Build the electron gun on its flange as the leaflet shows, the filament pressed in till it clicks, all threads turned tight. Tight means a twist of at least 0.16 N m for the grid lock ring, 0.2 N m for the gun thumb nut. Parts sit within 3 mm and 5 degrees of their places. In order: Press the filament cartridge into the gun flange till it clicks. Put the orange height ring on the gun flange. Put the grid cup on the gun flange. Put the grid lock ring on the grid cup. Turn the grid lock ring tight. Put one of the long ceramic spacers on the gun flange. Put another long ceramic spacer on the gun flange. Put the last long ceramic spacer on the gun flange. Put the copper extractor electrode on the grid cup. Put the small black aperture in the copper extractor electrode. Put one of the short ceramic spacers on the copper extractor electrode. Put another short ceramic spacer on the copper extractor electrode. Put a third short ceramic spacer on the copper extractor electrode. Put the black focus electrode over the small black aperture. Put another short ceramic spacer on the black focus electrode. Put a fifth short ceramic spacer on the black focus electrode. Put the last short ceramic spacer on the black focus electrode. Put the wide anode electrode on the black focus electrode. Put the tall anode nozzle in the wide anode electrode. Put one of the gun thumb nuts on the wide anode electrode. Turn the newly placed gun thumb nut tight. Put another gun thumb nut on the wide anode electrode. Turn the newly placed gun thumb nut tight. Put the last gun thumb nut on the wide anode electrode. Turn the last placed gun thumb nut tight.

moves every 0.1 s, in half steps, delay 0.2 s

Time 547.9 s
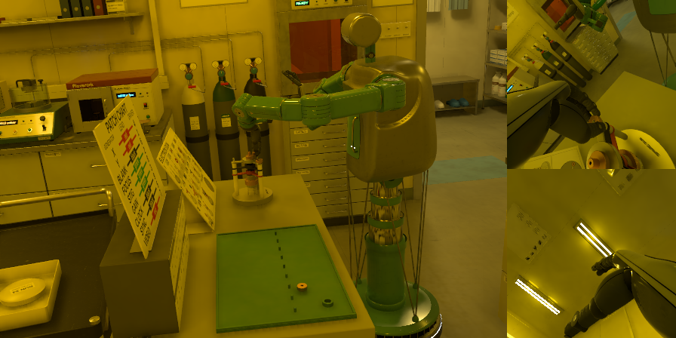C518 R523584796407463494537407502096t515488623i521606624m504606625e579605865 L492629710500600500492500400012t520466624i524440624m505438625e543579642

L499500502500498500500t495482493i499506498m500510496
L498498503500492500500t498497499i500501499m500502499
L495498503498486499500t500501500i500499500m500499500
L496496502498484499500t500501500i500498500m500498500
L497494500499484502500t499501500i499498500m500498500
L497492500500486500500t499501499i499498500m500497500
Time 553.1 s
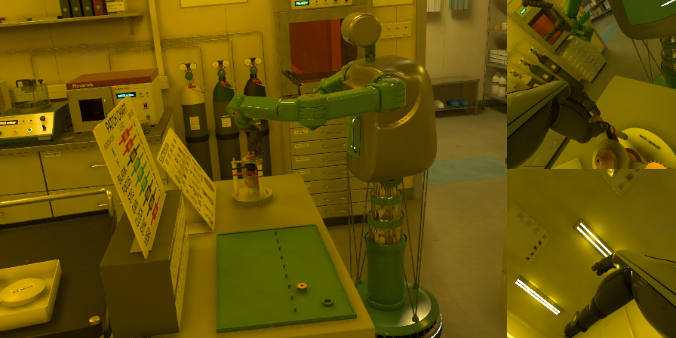C518 R523584796407463494537407502096t515488623i521606624m504606625e579605865 L492629710501600500476500403015t524468624i524438624m505437624e540580647

L498494499500478500500t497505499i500494500m500494500e512486479
L500498500500466500500t494507500i500493500m501495500
L500500500500452500500t491508501i500494501m501496501
L500500500502442501500t494504501i500498501m501498501
L501500498502436501500t497501501e527470460
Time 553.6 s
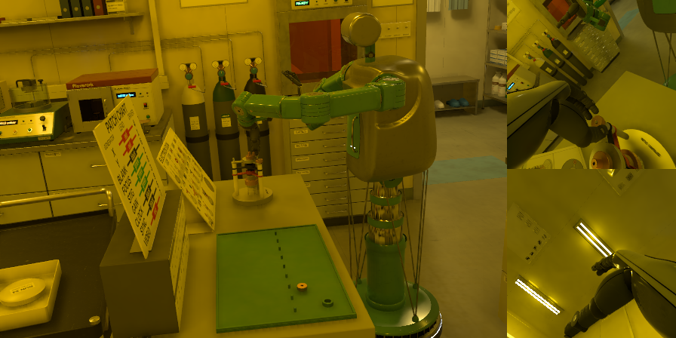C518 R523584796407463494537407502096t515488623i521606624m504606625e579604865 L492628710500600499503499400030t518475624i524430625m505431625e543577641

L501500498500436500500
L502504501500446500500
L502508501501458498500
L500506500501476498500
hold
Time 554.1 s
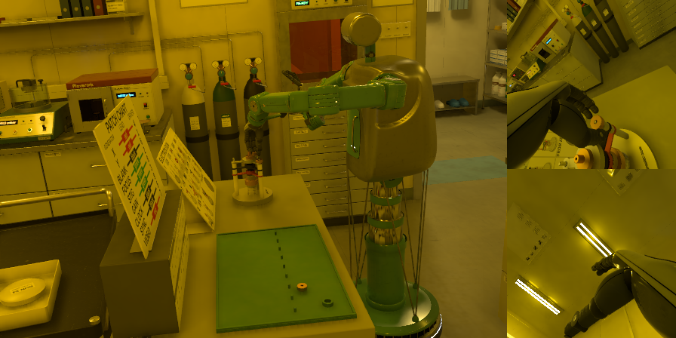C518 R523584796407463494537407502096t515488623i521606624m504606625e579604865 L492629710500600500554499416031t515476625i524430625m506430625e548570634

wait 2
Lt500494500i500506500m500506500
Lt500488500i500511500m500511500
Lt500491498i500504499m500504499
Lt499500500i500502500m500501500
Lt501489496i499506498m500506497
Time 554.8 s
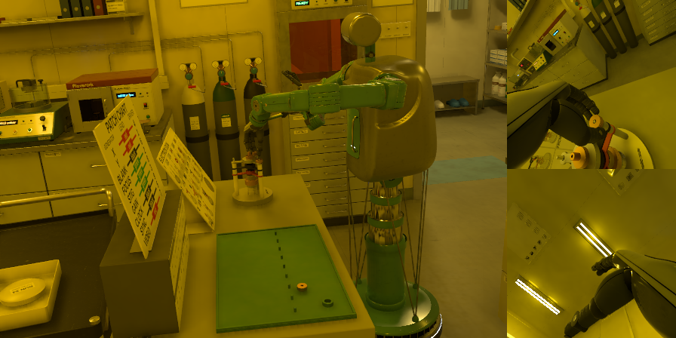C518 R523584796407463494537407502096t515488623i521606624m504606625e579604865 L492629710500600500555499416019t515470625i524437626m506437626e548570634

L500500500502502501500t502476492i498513496m500513495
L500500500502512501500t504464484i497518493m499518492
L500498500500524500500
L499498502500528500500
L499498502500528500500
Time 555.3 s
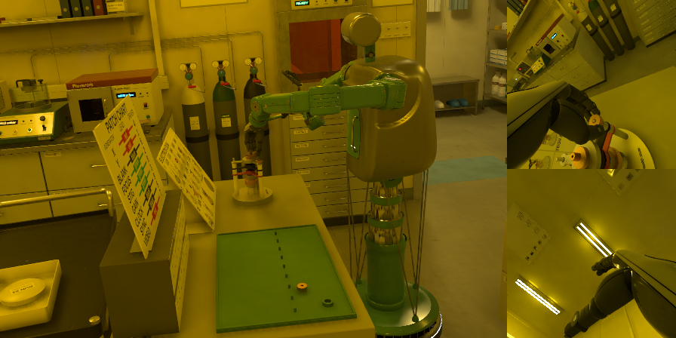C518 R523584796407463494537407502096t515488623i521606624m504606625e579604865 L492629710500600500547500412014t516468624i524439625m505439625e548572634

L500498503500528500500m501515493
L500498503500528500500
L500498503500528500500
L503498502500528500500t498467485i497518493
L503498502500528500500e490502515
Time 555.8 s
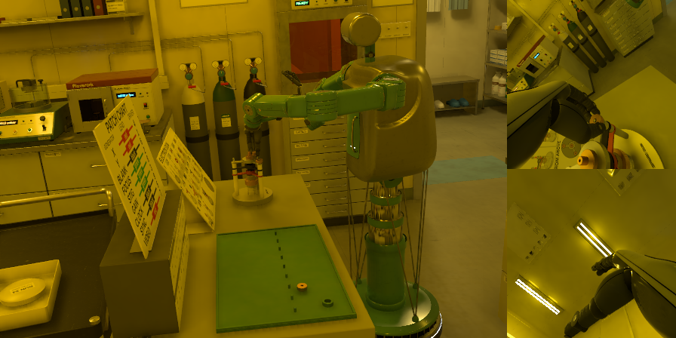C518 R523584796407464494536407502096t515488623i521606624m504606625e579604865 L491629710500600500524500403013t521468624i524438625m506440624e546576637

L505498504500530500500
L506498502500530500500t494467485m500512494
L506498502498528499500
L503500500498528499500t492467484m499513493
L500500500500528500500
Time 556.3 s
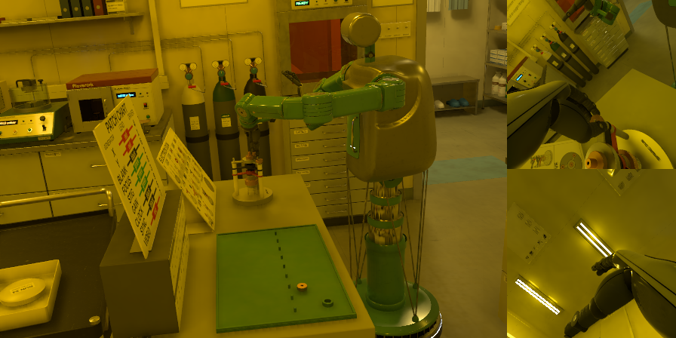C518 R523584796407463494536407502096t515488623i521606624m504606625e579604865 L492629710500600500498500400013t522467624i523439625m506440625e543578641

L500500500500528500500t491468485i498516494
L499498502500528500500
L496498502500530500500t491470485m501515492
L496498502500528500500
L498498503499518502500t489470486
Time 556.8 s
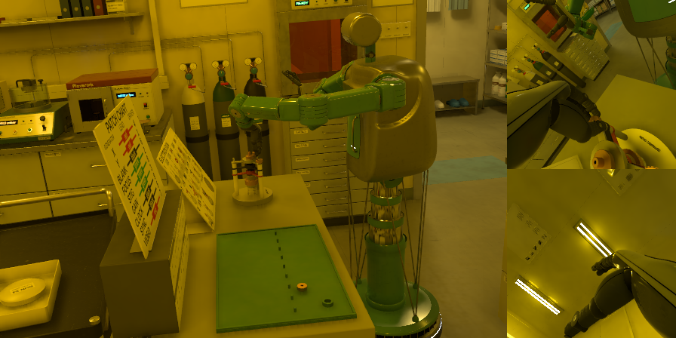C518 R523584796407463494537407502096t515488623i521606624m504606625e579604865 L492629710501600500470500405010t523465623i524441624m504440624e540580648

hold
Lt486471486
L496498502500502500500
Lt485471485i498513495
hold
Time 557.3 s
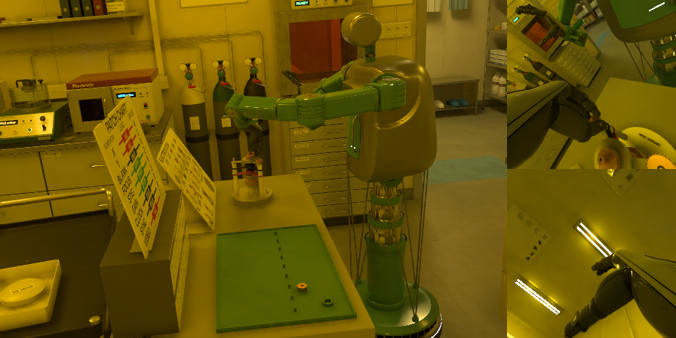C518 R523584796407463494537407502096t515488623i521606624m504606625e579604865 L492629710500600500465500406009t523465623i523441624m504440624e539580650

L499500502500500500500
hold
L499500502
hold
L500500500500500500500
hold
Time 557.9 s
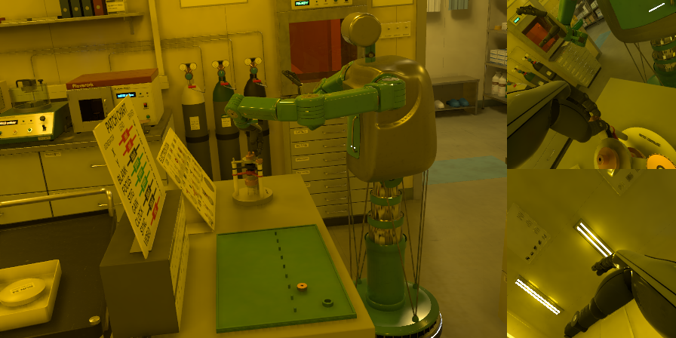C518 R523584796407463494537407502096t515488623i521606624m504606625e579604865 L492629710500600500465501406009t523465623i524442624m504439624e539581650

hold
L499500502t484471485i498511495m501517492
L500500500500500500500
hold
hold
Li497509496m502518491
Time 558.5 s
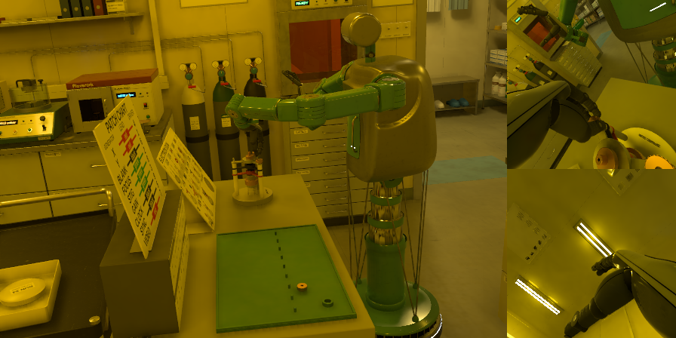C518 R523584796407463494537407502096t515488623i521606624m504606625e579604865 L493629709500600501466501406009t521464623i525443624m503439625e540581649

hold
L498500503500498500500t495485494i499505498m502511495
L495498503499494502500t499498500i501501500m500501500
L495498503497488500500t500501500i501500500m499499500
L496496502497484500500t498501500i500499500m499498500
L496496502500484500500t498501500i500498500m500498500
L497492500500486500500t498501500i500498500m500497500
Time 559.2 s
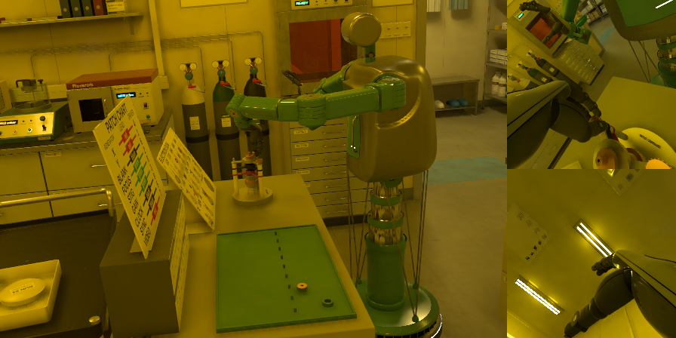C518 R523584796407463494537407502096t515488623i521606624m504606625e579604865 L492629710500600500473500404013t524467624i526441624m503438625e540580647

L497492500500482500500t495507500i500492500m501493500
L497496500500474500500t492509500i499490501m502495501
L498500499500460500500t491509500i498491501
L501500498500446500500t495504500i498497501m502499500e523482457
L501500498500438500500t499500500i499500500
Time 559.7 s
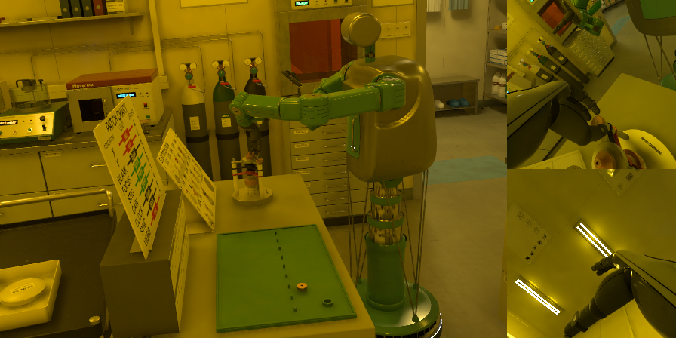C518 R523584796407463494537407502096t515488623i521606624m504606625e579604865 L492628710500600500497500400031t516477624i525430625m505431626e543579642

L500500500502434501500m501499500
L500502500502440501500
L503506500500450500500e515468484
L503508500500466500500
L500504500500484500500
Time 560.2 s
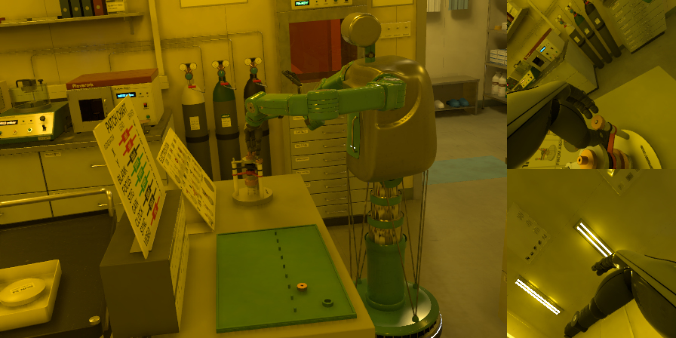C518 R523584796407463494537407502096t515488623i521606624m504606625e579604865 L492628710500600500545500411032t515477624i524430625m506430625e548572634

hold
hold
hold
Lt500496500i500504500m500505500
L500500503t500490500i500510500m500511500
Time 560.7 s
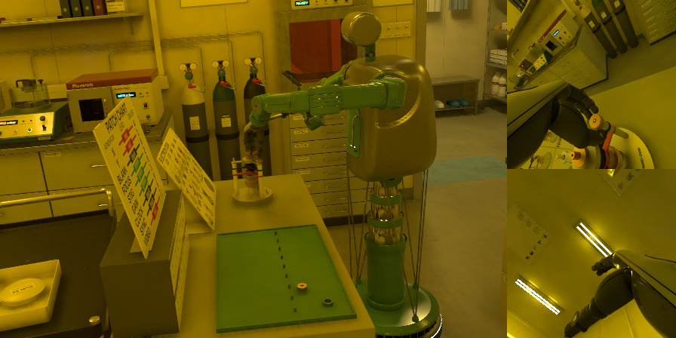C518 R523584796407463494536407502096t515488623i521606624m504606625e579604865 L492629710500600500555500416031t515477624i524430625m506430626e549570634

Lt500489500i500511500m500508499
Lt500496500i500505500m500506499
Lt501495498
Lt502481494i498508497m500510496
Lt504469487i497514494m499516492
L500500500500502500500t504466485i497516493m499517491
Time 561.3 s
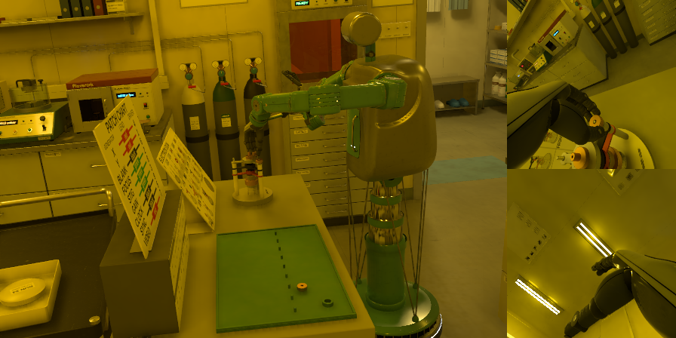C518 R523584796407463494537407502096t515488623i521606624m504606625e579604865 L492629710500600500555500416015t515469624i524439625m506439625e548570634

L500498500500512500500t504466484i497517493m499518491
L498498499502524501500t505467485
L497498500502528501500
L499498502500528500500m501516492
L499498502500528500500
L499498502500528500500t500470487i498516494m502514494
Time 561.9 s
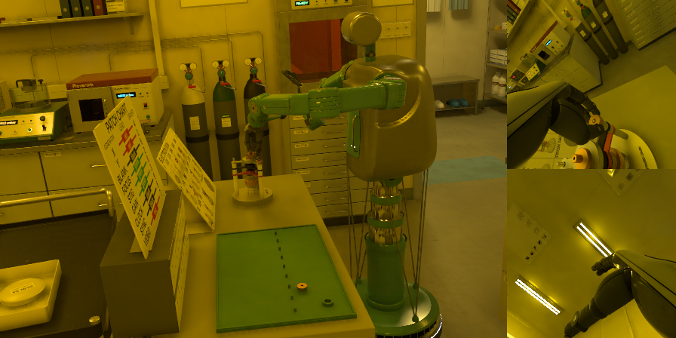C518 R523584796407463494536407502096t515488623i521606624m504606625e579604865 L492629710500600500538500407013t517468624i523439625m503441625e547574635

L500498503500528500500t499469486i498517494
L502498501500528500500t498470487i498516494
L503500502500528500500t496469486i497517493
L503500502500528500500t495468486m500513493
L504498501498528499500t493469486
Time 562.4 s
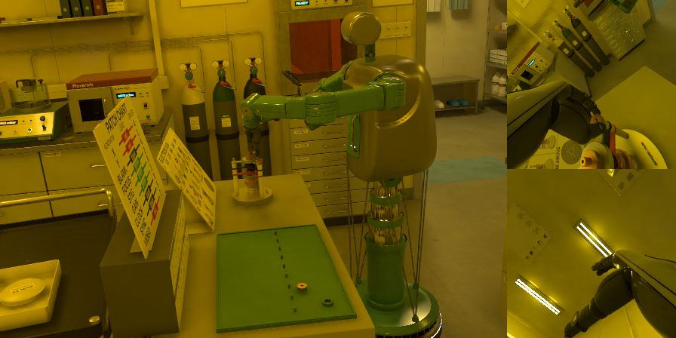C518 R522584796407464494536407502096t515488623i521606624m504606625e579604865 L491629710499600500516500401013t522468624i525438625m505442625e545578638

L506498502498530499500t492470487i496517494m500511494
L506500502500530500500t490472487e485500522
L506500502501530498500
L506498502498530499500t489473488i498518493m501510495
L506498502498530499500
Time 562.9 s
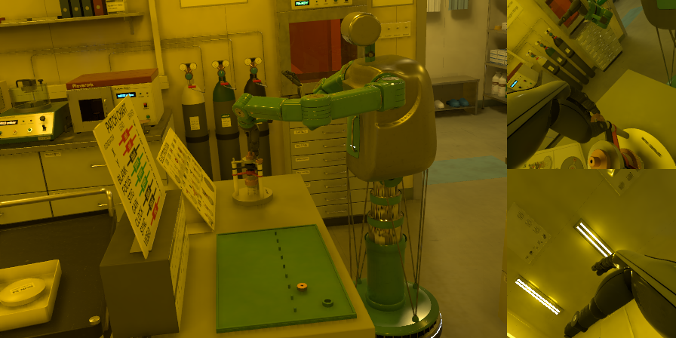C518 R523584796407464494536407502096t515488623i521606624m504606625e579605865 L491629710499600500491500400012t523467624i523437626m504443624e542579643

L506500502500530500500t487473488
L506498502500530500500
L506498502498522499500t486473488i497517494m501509495
Lt485473488
Lt485474488i497516494
